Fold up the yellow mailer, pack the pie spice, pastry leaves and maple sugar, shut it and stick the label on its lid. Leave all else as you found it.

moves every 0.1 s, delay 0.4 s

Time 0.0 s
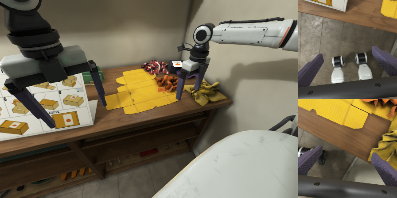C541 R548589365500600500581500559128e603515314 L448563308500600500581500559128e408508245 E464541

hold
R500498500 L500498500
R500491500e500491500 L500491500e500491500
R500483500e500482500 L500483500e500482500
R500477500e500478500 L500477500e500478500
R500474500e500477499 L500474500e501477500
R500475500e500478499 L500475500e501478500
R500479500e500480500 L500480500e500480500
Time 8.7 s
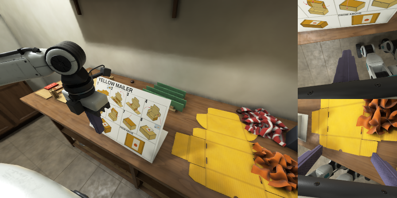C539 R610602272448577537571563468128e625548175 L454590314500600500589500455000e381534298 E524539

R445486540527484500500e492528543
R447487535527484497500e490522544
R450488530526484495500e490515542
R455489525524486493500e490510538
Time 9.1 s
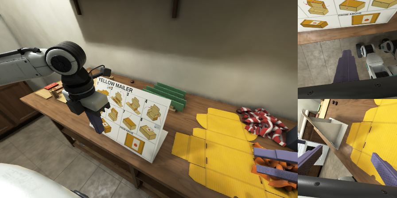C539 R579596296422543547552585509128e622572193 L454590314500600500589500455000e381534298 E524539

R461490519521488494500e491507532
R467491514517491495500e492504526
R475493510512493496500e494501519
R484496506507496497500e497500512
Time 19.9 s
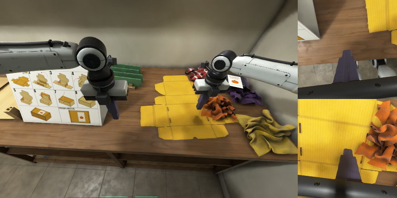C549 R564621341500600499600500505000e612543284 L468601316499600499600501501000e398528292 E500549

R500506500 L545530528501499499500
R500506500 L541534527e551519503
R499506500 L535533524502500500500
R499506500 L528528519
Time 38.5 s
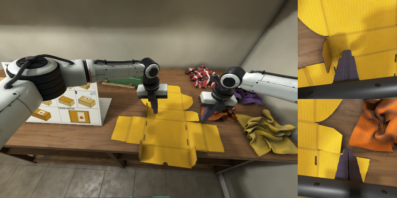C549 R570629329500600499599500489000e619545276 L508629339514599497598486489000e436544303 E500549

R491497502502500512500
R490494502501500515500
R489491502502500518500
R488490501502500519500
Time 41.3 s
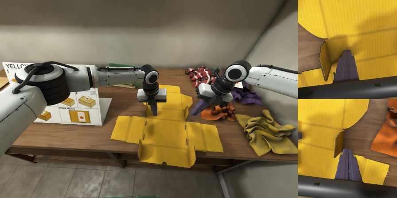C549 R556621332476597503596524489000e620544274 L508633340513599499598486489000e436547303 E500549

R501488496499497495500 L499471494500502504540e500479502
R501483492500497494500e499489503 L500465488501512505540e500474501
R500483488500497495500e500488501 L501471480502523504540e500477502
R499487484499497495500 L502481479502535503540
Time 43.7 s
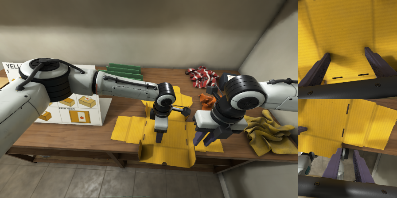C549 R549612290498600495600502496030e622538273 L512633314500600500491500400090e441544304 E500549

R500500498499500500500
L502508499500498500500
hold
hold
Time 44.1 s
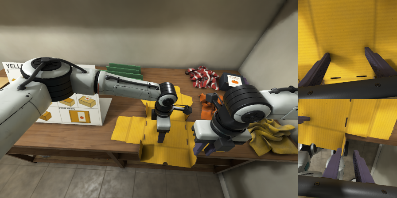C549 R547613283500600494600500496030e621539275 L513633314500600500498500400090e442543304 E500549

hold
R501500501
R501500502
hold
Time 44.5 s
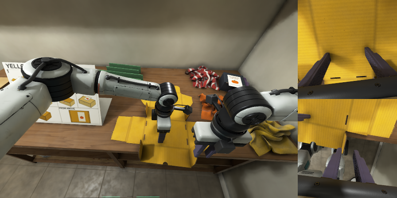C549 R547612282500600493600499496030e621539275 L513633314499600500498500400090e442543304 E500549

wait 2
R495507496500503500500
R490514493500507500500
R492517495
R496517498
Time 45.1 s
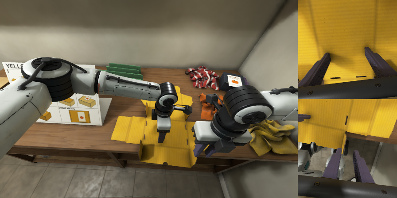C549 R547612282500600493600500496030e621539275 L513633314499600500498500400090e442543304 E500549

R497517500
R498515500
R499510500
hold
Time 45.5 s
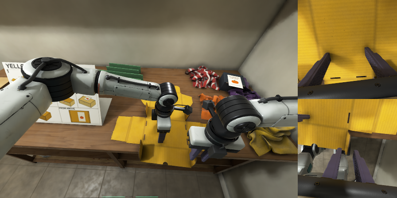C549 R544619280500600493599499490030e618543278 L513633314499600500498500400090e442543304 E500549

hold
R501500500500500500495
hold
hold
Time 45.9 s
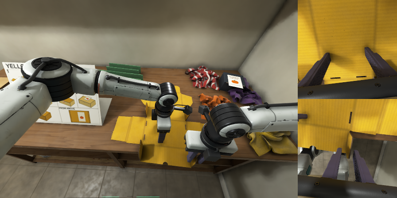C549 R543623280500600493599499490030e617545278 L513633314499600500498500400090e442543304 E500549

hold
R500500501500500501495
hold
R500501501499500500495
hold
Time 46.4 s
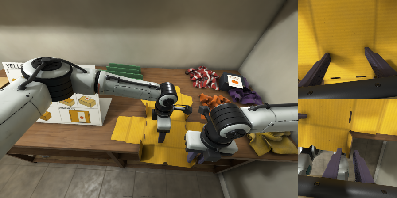C549 R543623280500600494599499490025e617545278 L513633314499600500498500400090e442543304 E500549

R501500501500500500495
R501500500
R500500500500500500497
hold
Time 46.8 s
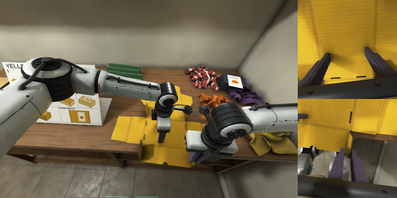C549 R543623280500600493599500490015e618545278 L513633314499600500498500400090e442543304 E500549

R501501501500500500497
R501501501
R501500502
R501497505
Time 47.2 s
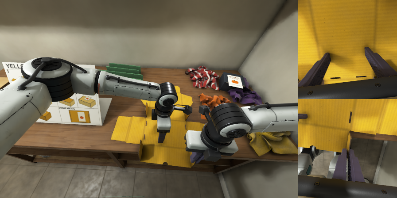C549 R543623280500600493599500490005e617545278 L513633314499600500498500400090e442543304 E500549

R500492510
R500488516500501500505 L501508499
R501487520
R501489524503501501500
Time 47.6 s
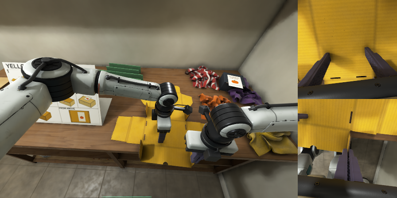C549 R543623280499600493599500490002e618545278 L513633314500600500499500400090e442543304 E500549

R501491527
R501495529e498494502
R501499530502501501505e498494503
R501504529
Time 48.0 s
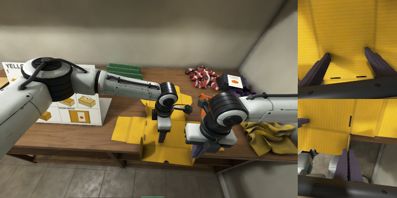C549 R544620284500600490600499490003e617543279 L513633314500600500500500400090e442543304 E500549

R501508527
R501512525503502501500
R501515523
R501516518
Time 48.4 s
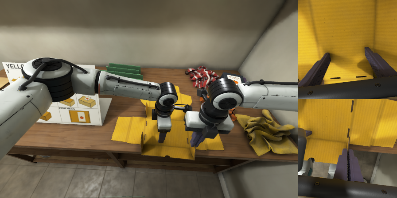C549 R545618294500600491600499491003e616541280 L513634314500600500500500400090e442543304 E500549

R500515514
R499511509
R499506504
hold
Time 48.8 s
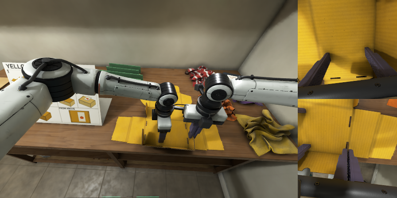C549 R546621304500600492600499490003e615542282 L513634314500600500500500400090e442543304 E500549

hold
L499502500500505500500
R499503501501501500505 L498493502500509500495
L497477503500507500500
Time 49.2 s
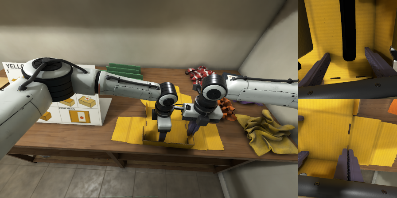C549 R546624307500600492600500490002e614544282 L513634314500600500500500400090e442543304 E500549

L497461505500501500500
Re500501500 L494456513499495501500e493475501
L490460522498487502495e496478500
L488474526497470503500e501487500
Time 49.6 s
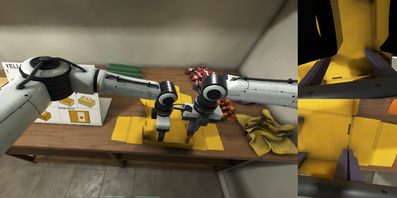C549 R546624307500600493599500490002e613544282 L512631314500600500492500400091e442543304 E500549

L487489527496455505495e507495500
L484497532495450506500e509501500
L482499537495449506495e511505500
L482500538495448506500e515508500
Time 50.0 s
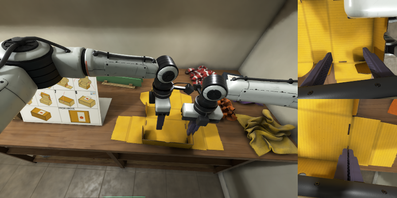C549 R546624307500600493599500490002e614543282 L508613322498600497515498401080e439532304 E500549

L483500538496449506495e519507499
L484499534496455506500
L487502528497464505495
L493514514499480502500
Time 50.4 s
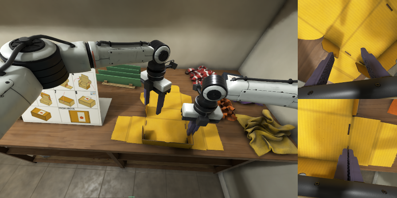C549 R546624307500600493599500490002e614543282 L502611336495599487574495433070e442533304 E500549

L498527500501494501495
L500532495
L501529495501500500495
L501517497
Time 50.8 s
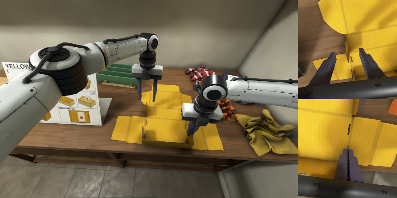C549 R546624307500600493599500490002e613544282 L496612348498598478599499489060e452537303 E500549

L501505499500500500495
hold
L500500501500501500495
hold
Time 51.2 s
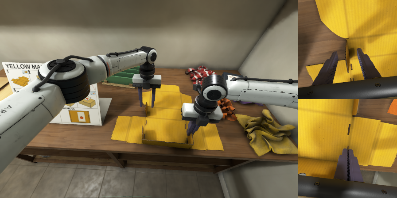C549 R546624307499600493599500490002e614544282 L496625346498598479600500492050e451544303 E500549

L500501500500500500495
hold
L500500500500500500495
hold
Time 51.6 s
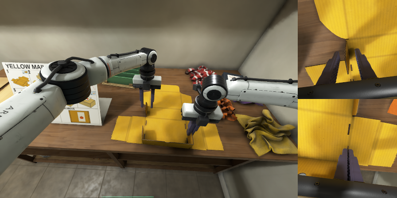C549 R546624307499600493599500490002e614544282 L496625346498598479600500491040e451544303 E500549

L500500501500500500495
hold
L500500500500500500495
hold
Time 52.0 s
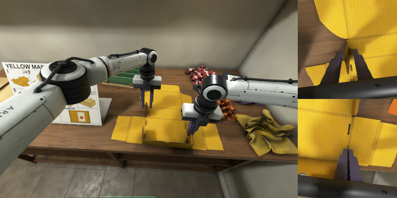C549 R546624307499600493599500490002e614544282 L496625346498598479600500491030e451544303 E500549

L500500500500500500495
hold
L500500500500500500495
hold
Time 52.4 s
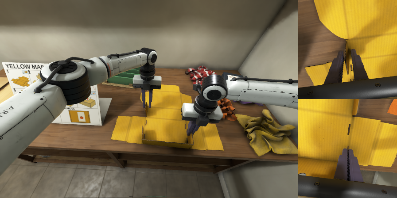C549 R546624307499600493599500490002e614544282 L496625346498598479600500491020e452544303 E500549

L500500501500500500497
hold
L500501500500500500497
hold
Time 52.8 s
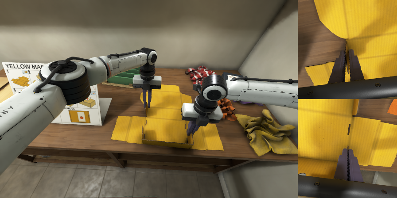C549 R546624307499600493599500490002e614544282 L496625346498598479600500491010e451544303 E500549

L499500500501500500500
L500499499506500500500e479490503
L500496497512500499500
L500495495515500499505
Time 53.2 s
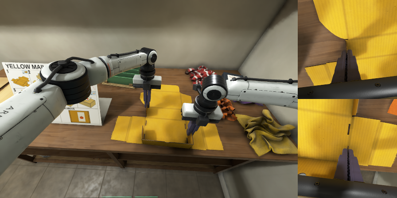C549 R546624307499600493599500489002e614544282 L496625346498598479600500491002e451544303 E500549

L500494494517500498500
L499494491520500498500e467474498
L499493489522500498500
L499493487526500497500
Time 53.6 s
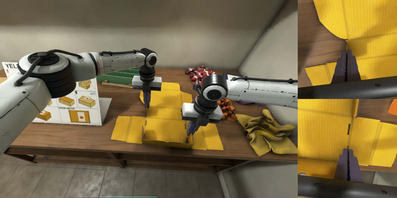C549 R546624307499600493599500489002e614543282 L496623345499600492600500491002e443540304 E500549

L499494483531501497500
L499496480533501497500
L500497479533501497500
L501500480531502497500
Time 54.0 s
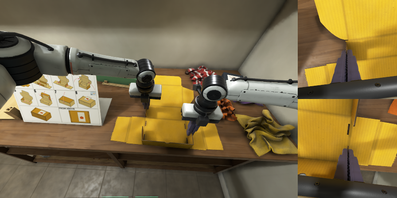C549 R546625307499600493599500490002e614544282 L495621342501597525600501492003e429530303 E500549

R500502501 L501503481529502497500
L502506482520501497500
L502509482507501499500e516520500
L502513483e510512499
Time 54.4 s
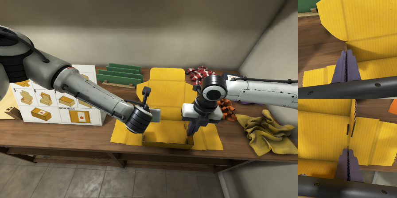C549 R546625307500600492599500490002e613544282 L494618334504572569600501493003e429528303 E500549

L502515484497502500505e506510499
L502514487
L502511491
hold
